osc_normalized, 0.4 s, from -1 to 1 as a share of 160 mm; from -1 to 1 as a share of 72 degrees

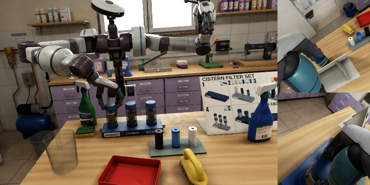R 667 12 160, 1 1 -100, -34 94 0, 49, tips 21 20 153, 29 90 155, 5 89 154. L 431 563 489, 0 0 -100, -100 0 0, 119, tips 21 14 152, 30 -130 154, 6 -130 154. Base. Camera 1613 165 522, -95 0 -31, 2 100 -7

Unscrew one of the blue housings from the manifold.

[0.002, -0.010, 0.002, 0.007, -0.005, 0.597, 0.43, 0.000, 0.000, 0.000, 0.000, 0.000, 0.000, 0.000, 0.000, 0.000, 0.000, 0.000, 0.000, 0.000, 0.000, 0.000, -1.00, 0.000, 0.000, 0.000, 0.000, 0.000, 0.000, 0.000, 0.000, 0.000, 0.000, 0.000, 0.000]
